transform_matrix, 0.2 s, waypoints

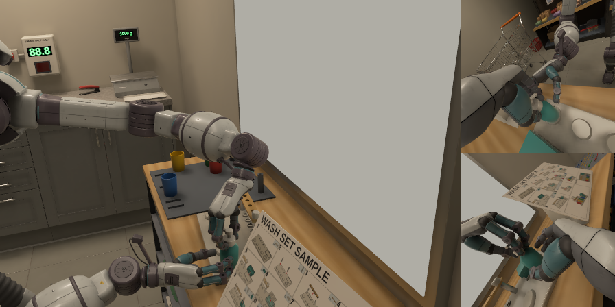R 711 -245 66, 85 51 -9, 51 -86 -1, 51, tips 22 22 154, 33 94 154, 8 94 154. L 738 -229 120, 0 -1 -100, 65 76 -1, 22, tips 10 -33 151, 34 -70 153, 11 -82 155. Base. Camera 613 -1239 762, 14 92 -36, 98 -17 -5
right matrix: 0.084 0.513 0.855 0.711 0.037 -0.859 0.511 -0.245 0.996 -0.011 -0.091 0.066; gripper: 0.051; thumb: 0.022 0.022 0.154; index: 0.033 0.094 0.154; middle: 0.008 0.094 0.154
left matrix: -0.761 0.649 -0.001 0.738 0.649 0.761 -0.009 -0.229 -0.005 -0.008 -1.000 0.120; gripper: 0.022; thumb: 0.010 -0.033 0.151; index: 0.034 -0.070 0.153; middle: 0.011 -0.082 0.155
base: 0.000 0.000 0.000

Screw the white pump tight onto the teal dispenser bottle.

right matrix: 0.082 0.515 0.854 0.684 0.037 -0.857 0.513 -0.261 0.996 -0.010 -0.090 0.069; gripper: 0.070; thumb: 0.022 0.012 0.154; index: 0.033 0.105 0.154; middle: 0.008 0.105 0.154
left matrix: -0.760 0.650 0.003 0.738 0.650 0.760 -0.005 -0.228 -0.005 -0.002 -1.000 0.118; gripper: 0.008; thumb: 0.019 -0.064 0.142; index: 0.031 -0.059 0.149; middle: 0.008 -0.063 0.148
